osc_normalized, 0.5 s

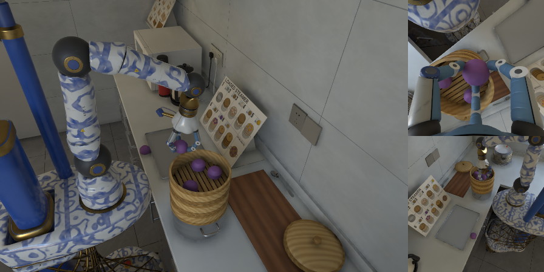R 350 2 313, -14 11 -98, 90 43 -8, 47, tips 0 -31 146, 27 16 146, -27 15 146. Base. Camera 121 -741 968, 31 72 -62, 93 -37 3

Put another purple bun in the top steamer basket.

[-0.002, -0.358, -0.157, 0.032, 0.053, -0.012, 0.55, 0.000, 0.000, 0.000, 0.002, 0.006, 0.004, 0.000, 0.000, 0.000, 0.000, 0.000, 0.000]
